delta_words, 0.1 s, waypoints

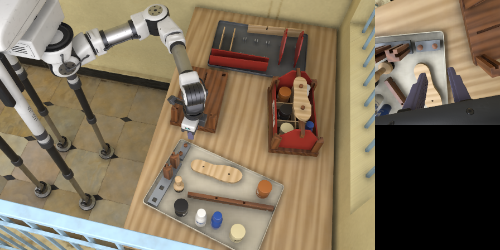R 19 1125 665, 0 100 0, 34 0 94, 36. Base. Camera 1279, 0 85 52, 100 0 0

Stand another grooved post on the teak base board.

R left 54 down 8 near 69 cw 4 B500500500
